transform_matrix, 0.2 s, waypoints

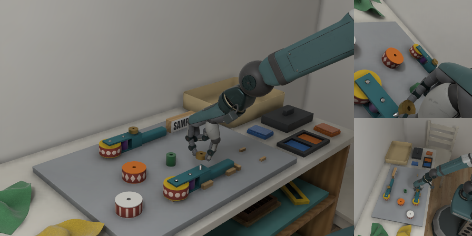R 446 193 923, 0 0 -100, 91 42 0, 11, tips 15 29 124, 16 65 125, 6 45 63. Camera -310 691 1400, 80 -45 -40, -47 -88 4
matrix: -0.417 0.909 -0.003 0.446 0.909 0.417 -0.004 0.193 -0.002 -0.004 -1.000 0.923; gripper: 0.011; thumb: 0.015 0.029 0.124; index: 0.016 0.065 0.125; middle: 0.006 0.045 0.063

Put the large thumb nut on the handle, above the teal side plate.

matrix: -0.408 0.913 -0.001 0.446 0.913 0.408 -0.002 0.193 -0.002 -0.002 -1.000 0.917; gripper: 0.000; thumb: 0.016 0.040 0.121; index: 0.017 0.054 0.122
